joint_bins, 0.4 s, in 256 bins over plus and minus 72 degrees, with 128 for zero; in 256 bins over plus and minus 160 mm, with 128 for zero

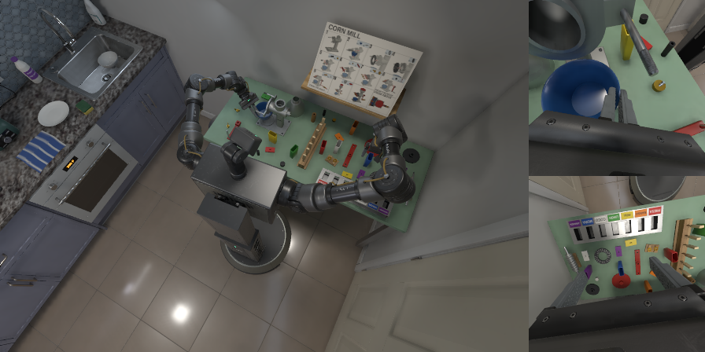R joints -9 134 10 109 -71 40 123, 392 -509 360, 0 0 -100, 0 100 0, 110. L joints 95 29 -128 70 -31 56 -153, 575 182 91, -29 -65 -71, -85 52 -13, 7. Torso joints 778. Base. Camera -287 -304 1489, 33 19 -92, 39 -92 -5

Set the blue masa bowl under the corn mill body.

128 128 128 128 128 128 128 255 125 124 127 126 129 129 126 0 128 128 128 128
